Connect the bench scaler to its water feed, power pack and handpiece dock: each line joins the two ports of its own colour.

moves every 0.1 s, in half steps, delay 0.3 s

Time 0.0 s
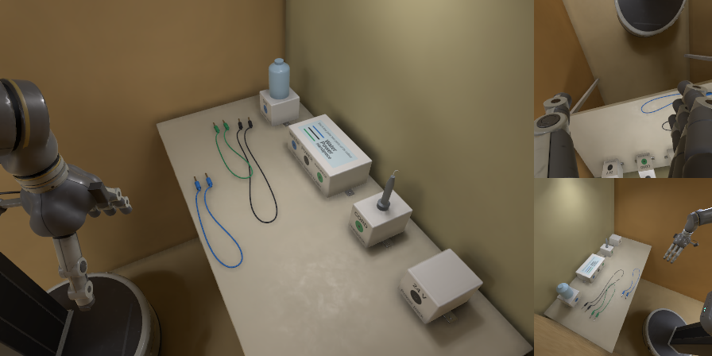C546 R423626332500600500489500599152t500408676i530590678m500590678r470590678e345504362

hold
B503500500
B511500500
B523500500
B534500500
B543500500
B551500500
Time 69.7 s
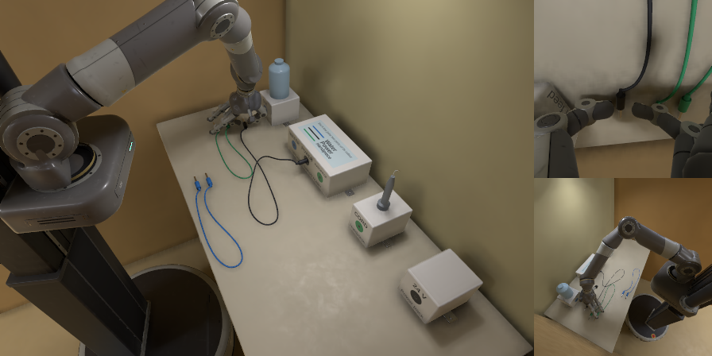C546 R473700514488596527403495476024t500475658i530624657m500522660r470624657e470563427

hold
hold
R500504500t500504500m500495500
R500506500
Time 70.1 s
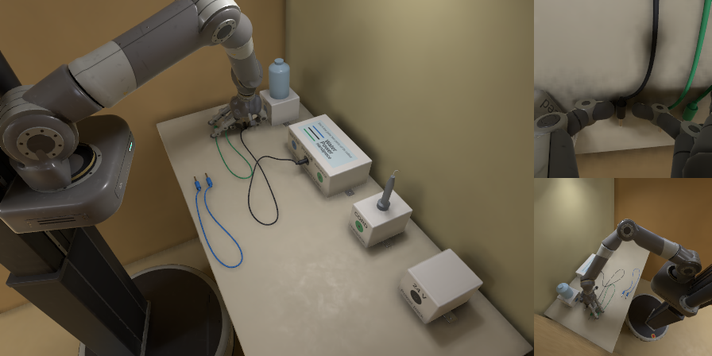C546 R474703514488596527403495476023t500476658i530624657m500522660r470624657e471565428

Rm500495500
R496504498t500503501m500495500
Rm500495500
Rt500503501m500495500
Rt500503501m500499500
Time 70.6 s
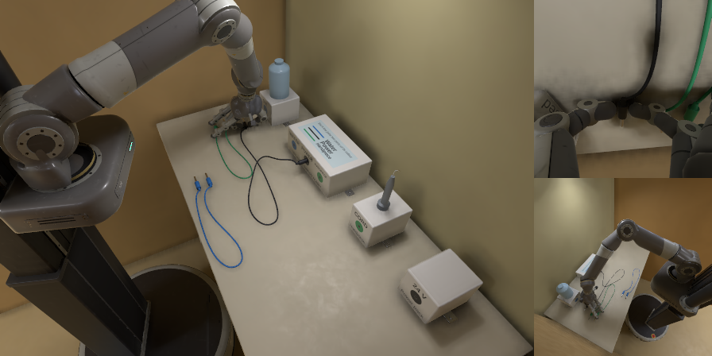C546 R474703514488596527403495476016t500479657i530625657m500518660r470624657e471565428

Rt500506497i500497503m500488493r500497502
Rt500514492i500494505m500475484r500493506
Rt500520487i500493506m500467475r500492506
R498502500i500492506m500468476r500492506
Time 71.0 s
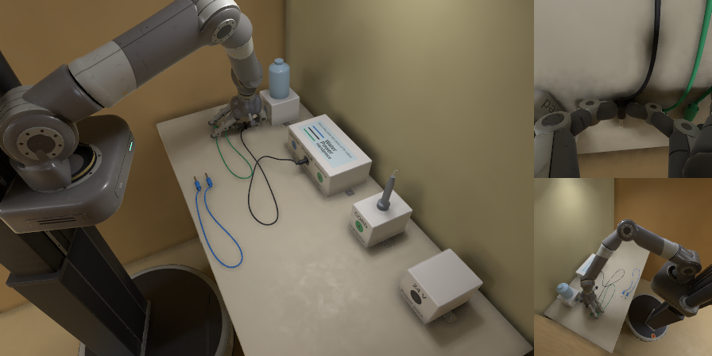C546 R474703514489596527403495476010t500481658i530625657m500514661r470624657e471565428

Rt500520487i500492506r500492506
R500502500i500492506r500492505
R502490498t500521487i500492506m500467476r500492505
R504474496r500492505
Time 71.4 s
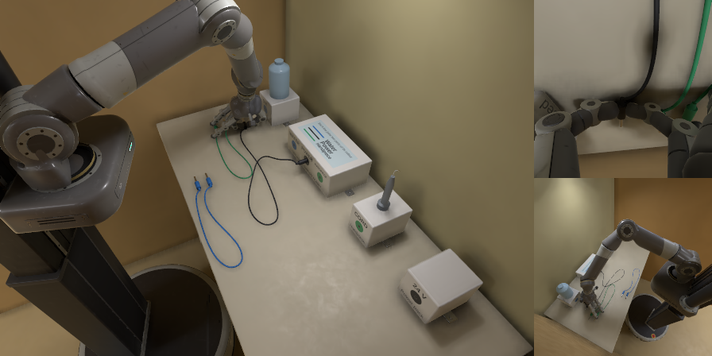C546 R473703514488596527403494476007t500482657i530622659m500512660r470616664e471566428

R510454481502506498500i500492505r500492505
R516436460500510498500t500518489i500492505m500471479r500492505
R523434437498514498500t500515492i500492505m500475484r500492504
R532444422498518498500t500512493i500492505m500479487r500491504
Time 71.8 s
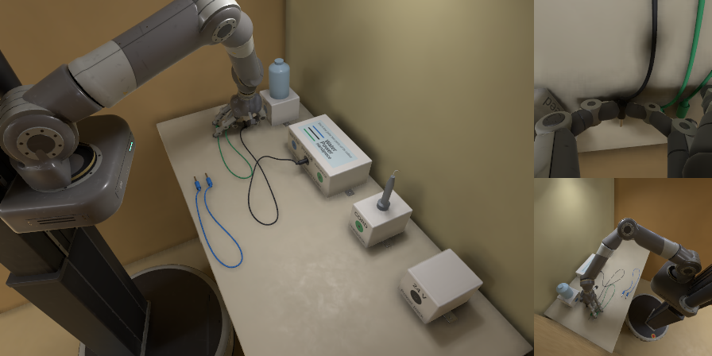C546 R474701513487596527403494476006t500483657i530614665m500512660r470608669e471564427

R537456412498520498500t500514492i500492505m500477485r500491504
R536464406498520498500t500516490i500492504m500474482r500495503
R536472402498518498500t500518488i500492504m500471479r500498501
R536478402498518498500t500517490i500492504m500473482r500499500
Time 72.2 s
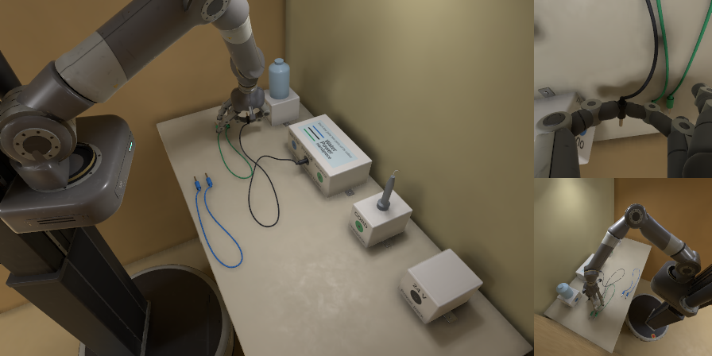C546 R479687501492596527401496487006t500483658i530605670m500512661r470598674e469549416

R536482402496518498500t500514492i500494503m500478486r500498501
R534486400496518498500t500510495i500496502m500482490e485466449
R534488400498520498500t500511494i500499500m500481489r500501500e484468447
R536488400498520498500m500482489e486474445
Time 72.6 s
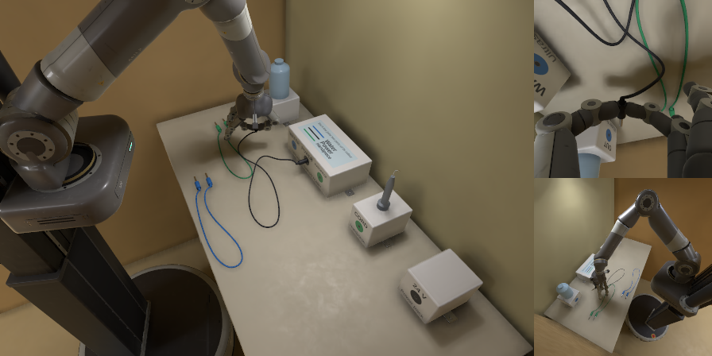C546 R488680477499596527400498504006t500483658i530595676m500512661r470592677e466535399

R535490398498518498500t500511494i500501499r500502499e488478447
R533494398498518498500i500502500e488480447
R534494400498520498500e489484449
R536494400496520498500e489486449
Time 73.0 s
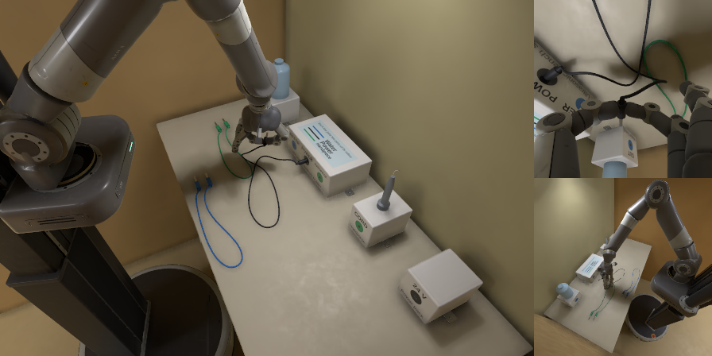C546 R496677454504597525402500518006t500483658i530592677m500512661r470593677e463529387

R536494400496518498500e489490449
R533496398498518496500
R534498400498520496500
R536498400498520498500
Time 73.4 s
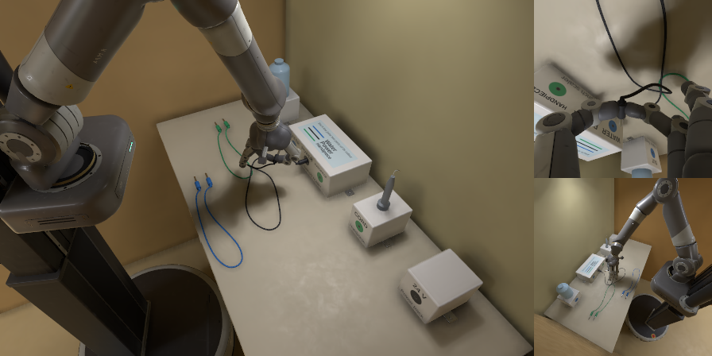C546 R503676435509597523405501531006t500483658i530595677m500512661r470594677e461526378

R536500400498518498500
R535500398498518498500
R535500398496520496500
R538500399496520496500
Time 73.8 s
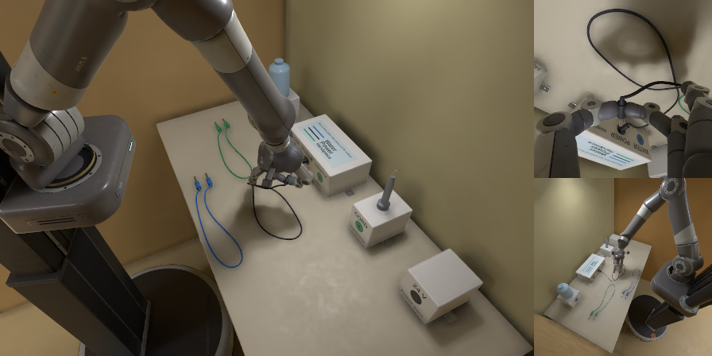C546 R511675412514597520411503545006t500483658i530594677m500512661r470594677e459525366

R538502401498520498500
R538504399498520498500
R538506399498518496500
R538506401498518496500
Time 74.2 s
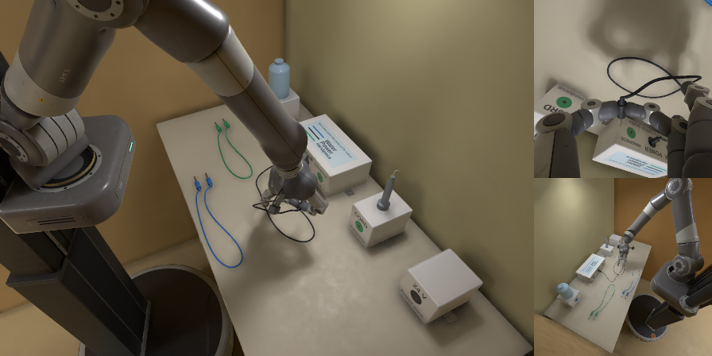C546 R520676387519597515419506559006t500483658i530594677m500512661r470594677e456527352

R540506401498520496500
R542510401496520496500e505522471
R546512403496520496500e509526475
R546514407498520498500t500512493i500500499m500480488r500501500e513532472
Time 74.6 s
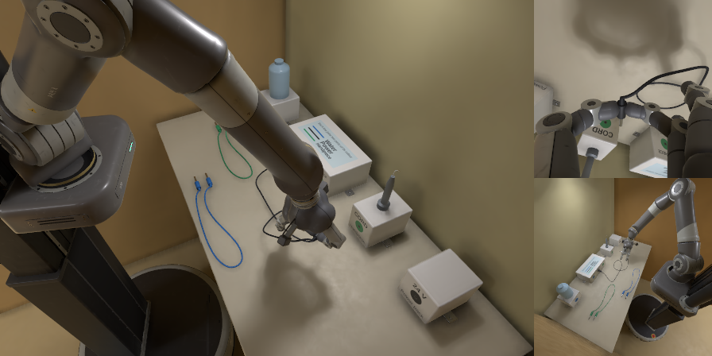C546 R527677367522597512427508568006t500483658i530594677m500512661r470594677e456530345

R551520408498520498500t500511494m500482490r500500499e519538474
R555526414498518496500e524546477
R565534427498518496500t500512493m500480488
R574540444498520496500t500514492m500477485r500501500
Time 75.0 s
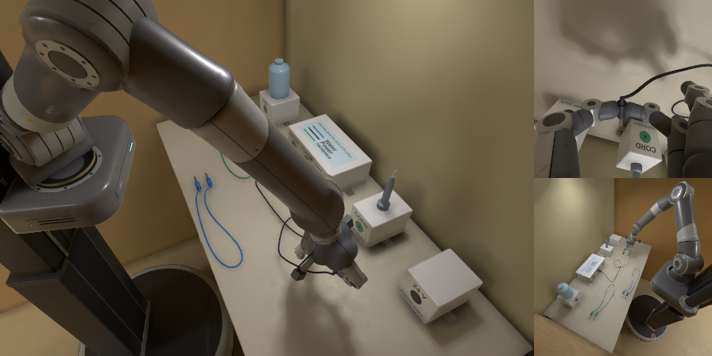C546 R537679345525597506439510578006t500483658i530594677m500512661r470594677e457536337

R577540472496518496500t500516490m500474482
R574534500496514496500t500518488m500471479
R560520516498510496500t500520486m500468476
R542508520t500522485m500467474
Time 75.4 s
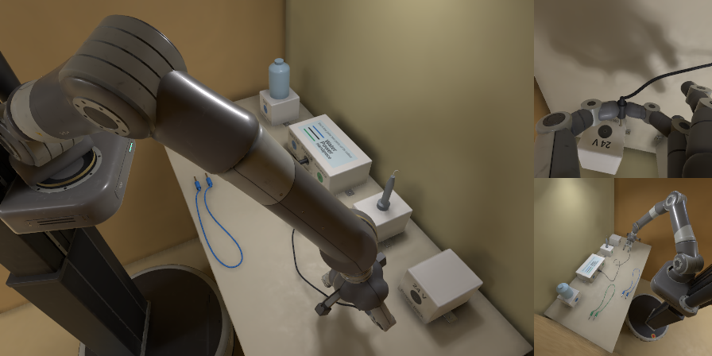C546 R551687329527596502451512586006t500483658i530594676m500512661r470594676e464549333

R523500512t500521486m500467475
R509500505t500518489i500498501m500471480r500497501
Rt500515491i500494503m500476484r500493503
Rt500512493m500480488
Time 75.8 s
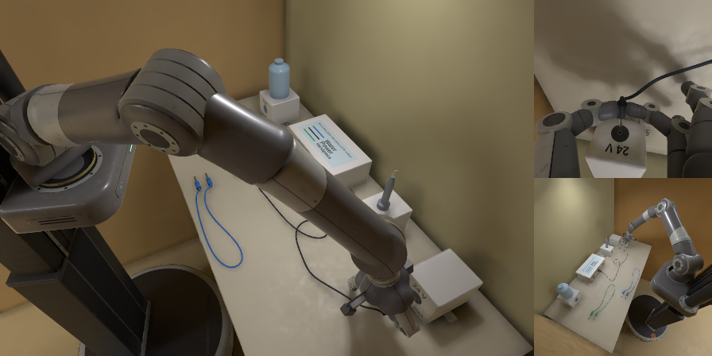C546 R565692330528596498458514590006t500483658i530594676m500512661r470595676e473559338

Rt500510494i500498501m500482490r500498501
R504500504i500502499r500502499
R509502505502500498500i500504498r500504498
R513504507
